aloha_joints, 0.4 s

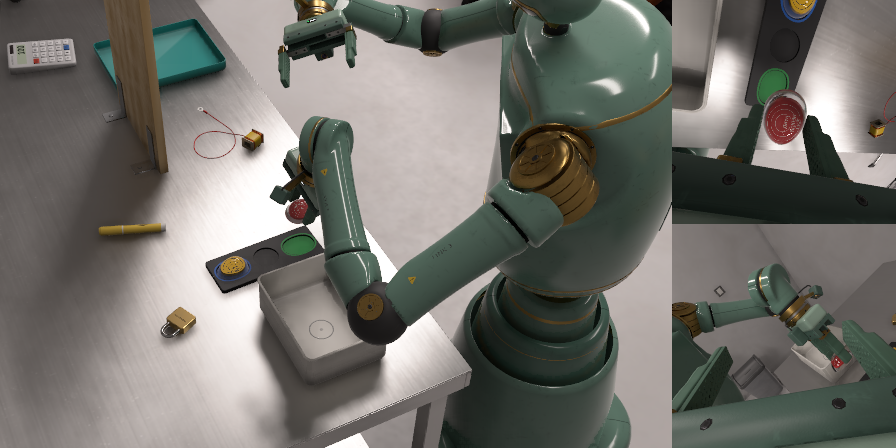R joints 51 32 -26 102 -82 85 -57, 476 -70 311, -16 98 -7, 92 12 -38, 110. L joints 63 32 -56 118 97 -117 -31, 477 90 133, 22 -25 -94, 62 -71 34, 40. Torso joints 258. Camera 287 1333 1340, 7 -71 -70, -99 -13 3
[1.091, 0.562, -0.969, 2.061, 1.691, -2.037, -0.534, 0.37, 0.885, 0.559, -0.451, 1.775, -1.436, 1.487, -1.001, 1.00, 0.258]

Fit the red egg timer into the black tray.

[1.113, 0.516, -0.996, 2.021, 1.683, -2.052, -0.543, 0.27, 0.884, 0.560, -0.450, 1.775, -1.435, 1.487, -1.001, 1.00, 0.258]
